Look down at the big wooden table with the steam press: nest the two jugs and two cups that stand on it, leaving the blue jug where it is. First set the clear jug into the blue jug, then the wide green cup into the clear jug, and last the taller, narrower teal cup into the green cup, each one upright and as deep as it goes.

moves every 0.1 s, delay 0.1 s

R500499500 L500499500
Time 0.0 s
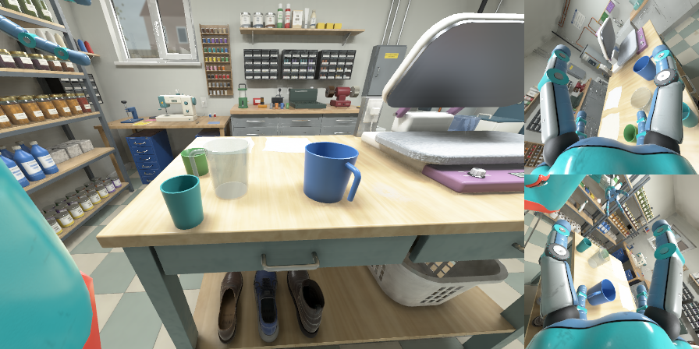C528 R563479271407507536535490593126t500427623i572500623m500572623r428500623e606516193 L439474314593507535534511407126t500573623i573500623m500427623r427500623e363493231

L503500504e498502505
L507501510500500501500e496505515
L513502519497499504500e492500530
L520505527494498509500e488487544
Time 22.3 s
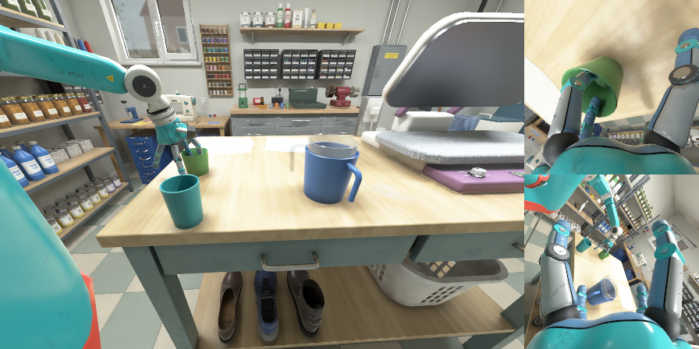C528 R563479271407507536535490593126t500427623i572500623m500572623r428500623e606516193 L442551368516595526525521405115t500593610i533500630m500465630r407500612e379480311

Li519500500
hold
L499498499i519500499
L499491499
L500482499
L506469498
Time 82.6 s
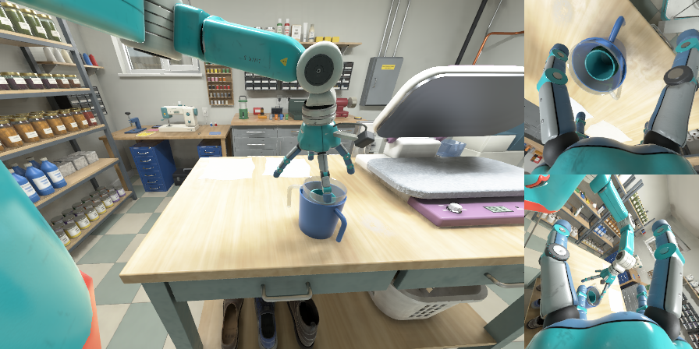C528 R563479271407507536535490593126t500427623i572500623m500572623r428500623e602519195 L530545336517597516497516401126t500592611i575500622m500425622r408500611e451476339

L477476497509504488500
L474480498510504488500
L474482498510504488500
L474485497509504489500
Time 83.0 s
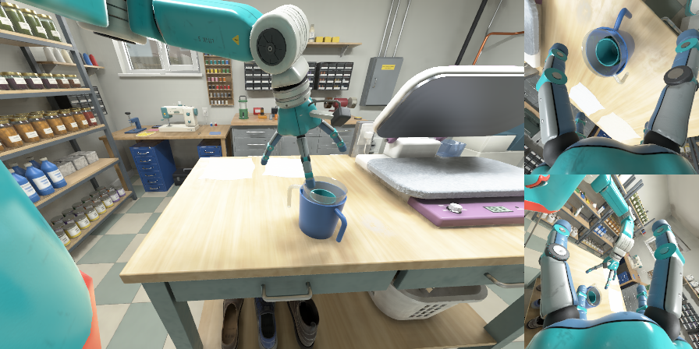C528 R563479271407507536535490593126t500427623i572500623m500572623r428500623e603519195 L523535336532591526495529404126t500592611i575500622m500424622r408500611e435470340

L475488497507503491500
L482492498504502495500
L489495498501501498500
hold
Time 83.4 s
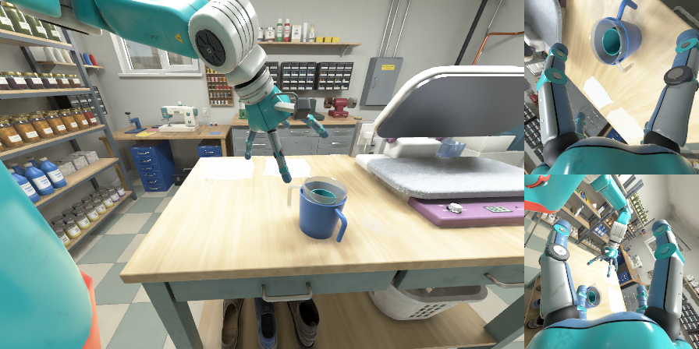C528 R563479271407507536535490593126t500427623i572500623m500572623r428500623e603519195 L512529335547581535495542409126t500592611i575500622m500424622r408500611e420468337

hold
hold
hold
hold
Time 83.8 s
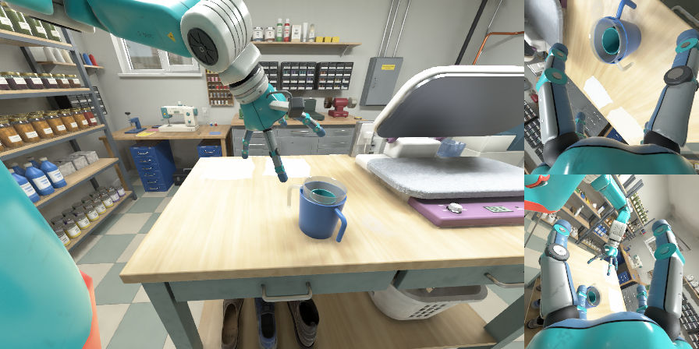C528 R563479271407507536535490593126t500427623i572500623m500572623r428500623e602519195 L511529335548581534495542409126t500592611i575500622m500424622r408500611e418467336

hold
hold
hold
hold
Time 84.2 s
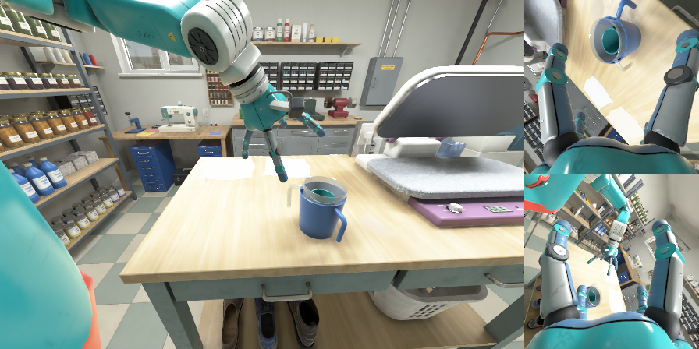C528 R563479271407507536535490593126t500427623i572500623m500572623r428500623e602519195 L511529335548581534495541409126t500592611i575500622m500424622r408500611e418467336

hold
hold
hold
hold
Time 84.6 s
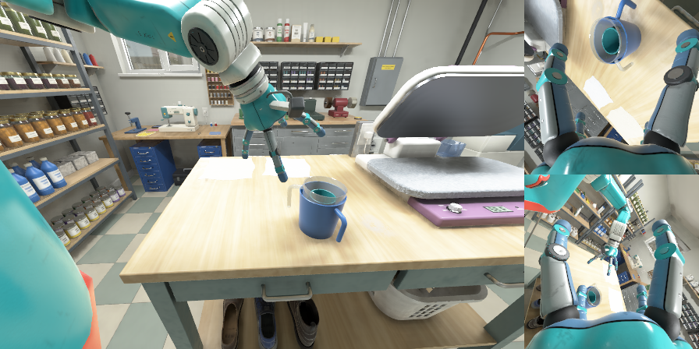C528 R563479271407507536535490593126t500427623i572500623m500572623r428500623e602519195 L511529335548581534495541409126t500592611i575500622m500424622r408500611e418467336

done
